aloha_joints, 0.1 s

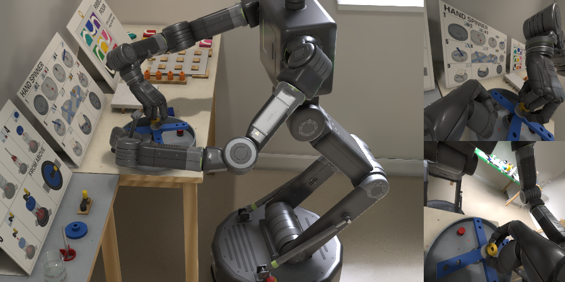R joints 74 4 -63 62 98 -97 -79, 457 55 117, 0 0 -100, -72 70 0, 23, tips 15 26 124, 24 64 126, 6 64 125, -10 41 60, -21 40 54. L joints 52 30 -38 62 111 -78 -9, 520 115 104, -56 -66 -50, -76 64 0, 0, tips 21 -44 81, 17 -48 124, 6 -44 74, -10 -41 66, -22 -39 60. Torso joints 281. Base. Camera 570 1677 1162, -15 -81 -57, -98 18 0
[0.902, 0.516, -0.661, 1.078, 1.938, -1.367, -0.164, 0.00, 0.021, -0.044, 0.081, 0.017, -0.048, 0.124, 0.006, -0.044, 0.074, -0.010, -0.041, 0.066, -0.022, -0.039, 0.060, 1.286, 0.067, -1.105, 1.084, 1.704, -1.684, -1.382, 0.24, 0.015, 0.026, 0.124, 0.024, 0.064, 0.126, 0.006, 0.064, 0.125, -0.010, 0.041, 0.060, -0.021, 0.040, 0.054, 0.281, 0.000, 0.000, 0.000]

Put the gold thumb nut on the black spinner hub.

[0.902, 0.516, -0.661, 1.078, 1.938, -1.367, -0.164, 0.00, 0.021, -0.044, 0.080, 0.017, -0.048, 0.124, 0.006, -0.044, 0.074, -0.010, -0.040, 0.067, -0.022, -0.039, 0.060, 1.278, 0.069, -1.107, 1.088, 1.700, -1.679, -1.384, 0.07, 0.016, 0.034, 0.122, 0.023, 0.059, 0.124, 0.006, 0.061, 0.124, -0.010, 0.042, 0.058, -0.021, 0.041, 0.052, 0.281, 0.000, 0.000, 0.000]
